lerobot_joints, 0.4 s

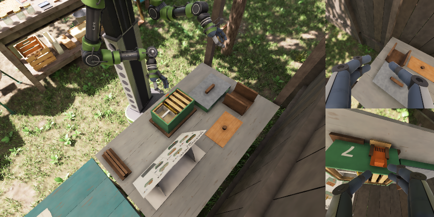R joints -50 -32 110 -54 -96 -27, 315 -184 153, 58 -7 -81, -3 99 -11, 36, tips 0 -27 146, 12 25 146, -12 26 147. L joints -9 -12 126 23 -61 95, 543 158 353, 70 22 -68, 28 -96 -1, 39, tips 0 29 146, 12 -28 147, -12 -28 146. Torso joints 831. Base. Camera 742 -803 1090, -32 44 -84, 86 51 -6
{"right_j1.pos": -50.1, "right_j2.pos": -31.9, "right_j3.pos": 109.7, "right_j4.pos": -53.9, "right_j5.pos": -96.4, "right_j6.pos": -27.4, "right_grip.pos": 28, "right_thumb_x.pos": 0.0, "right_thumb_y.pos": -27.2, "right_thumb_z.pos": 145.7, "right_index_x.pos": 11.5, "right_index_y.pos": 25.4, "right_index_z.pos": 146.2, "right_middle_x.pos": -11.5, "right_middle_y.pos": 25.8, "right_middle_z.pos": 146.6, "left_j1.pos": -8.6, "left_j2.pos": -11.6, "left_j3.pos": 126.1, "left_j4.pos": 22.9, "left_j5.pos": -60.7, "left_j6.pos": 95.5, "left_grip.pos": 31, "left_thumb_x.pos": 0.0, "left_thumb_y.pos": 29.0, "left_thumb_z.pos": 145.6, "left_index_x.pos": 11.5, "left_index_y.pos": -27.6, "left_index_z.pos": 146.7, "left_middle_x.pos": -11.5, "left_middle_y.pos": -27.6, "left_middle_z.pos": 146.3, "t1.pos": 831.4, "forward.pos": 0.0, "left.pos": 0.0, "turn_left.pos": 0.0}

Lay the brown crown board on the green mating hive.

{"right_j1.pos": -47.6, "right_j2.pos": -33.1, "right_j3.pos": 115.2, "right_j4.pos": -48.7, "right_j5.pos": -93.4, "right_j6.pos": -15.9, "right_grip.pos": 29, "right_thumb_x.pos": 0.0, "right_thumb_y.pos": -27.5, "right_thumb_z.pos": 145.7, "right_index_x.pos": 11.5, "right_index_y.pos": 24.9, "right_index_z.pos": 146.1, "right_middle_x.pos": -11.5, "right_middle_y.pos": 25.9, "right_middle_z.pos": 146.6, "left_j1.pos": -14.9, "left_j2.pos": 1.1, "left_j3.pos": 106.0, "left_j4.pos": 19.4, "left_j5.pos": -60.5, "left_j6.pos": 106.3, "left_grip.pos": 31, "left_thumb_x.pos": 0.0, "left_thumb_y.pos": 28.6, "left_thumb_z.pos": 145.5, "left_index_x.pos": 11.5, "left_index_y.pos": -27.6, "left_index_z.pos": 146.6, "left_middle_x.pos": -11.5, "left_middle_y.pos": -27.7, "left_middle_z.pos": 146.2, "t1.pos": 831.4, "forward.pos": -0.1, "left.pos": 0.1, "turn_left.pos": 0.0}
